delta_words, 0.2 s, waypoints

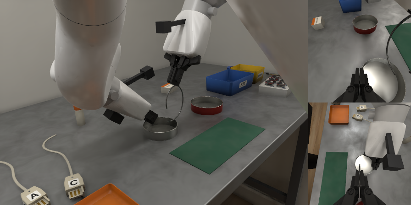R 45 157 574, -37 86 -34, -70 -1 72, 2. L -30 274 596, 57 66 48, 60 7 -80, 2. Camera 311, -2 37 93, 100 5 0

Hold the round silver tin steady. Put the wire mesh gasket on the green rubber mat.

R tipaway 0 close 1 L close 2
